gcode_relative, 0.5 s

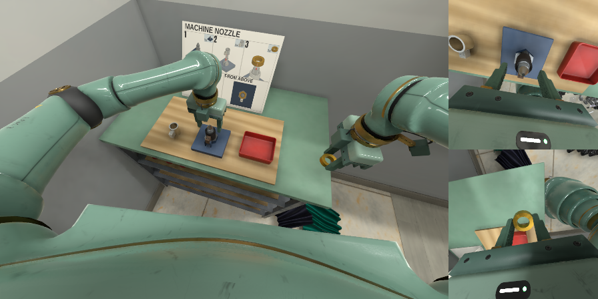R 347 -269 166, 1 0 -100, -99 12 -1, 38. L 462 97 120, 0 1 -100, -20 -98 -1, 64. Base. Camera 135 7 546, 48 5 -87, 11 -99 0

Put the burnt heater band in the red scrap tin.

T1 G91 G1 X0.0 Y0.0 Z0.0 A0.0 B0.0 C0.0 S28.7
T2 G91 G1 X0.4 Y-0.6 Z-40.8 A0.1 B-0.2 C0.8 S64.2
